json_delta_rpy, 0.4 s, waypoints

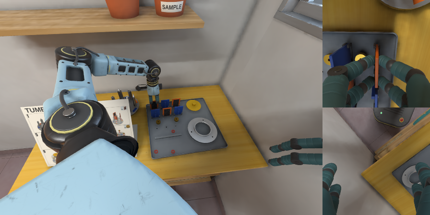R 402 -98 1161, 0 0 -100, -29 96 0, 112, tips 19 -66 131, 19 66 131, -19 66 131, -19 -66 131. L 409 486 906, 0 0 -100, 52 85 0, 1, tips 19 9 131, 19 -8 131, -19 -9 131, -19 9 131. Base. Head 49 50. Camera 103 60 1468, 42 49 -77, 76 -65 0

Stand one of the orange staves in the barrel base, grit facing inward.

{"right": {"position": {"x": 0.0, "y": -0.1, "z": 0.0}, "rotation": {"roll": 0.1, "pitch": 0.0, "yaw": 0.0}, "index": {"index_x": 0.0, "index_y": -0.1, "index_z": 0.0}, "middle": {"middle_x": 0.0, "middle_y": -0.1, "middle_z": 0.0}}, "left": {"position": {"x": 0.8, "y": 40.6, "z": 53.7}, "rotation": {"roll": 0.2, "pitch": 0.5, "yaw": -16.9}, "grip": 0.00, "thumb": {"thumb_x": 0.0, "thumb_y": -12.3, "thumb_z": -6.4}, "index": {"index_x": 0.0, "index_y": 20.0, "index_z": -11.2}, "middle": {"middle_x": 0.0, "middle_y": 17.2, "middle_z": -9.1}, "ring": {"ring_x": 0.0, "ring_y": -17.9, "ring_z": -10.1}}, "head": {"pan": -0.1, "tilt": 0.0}}
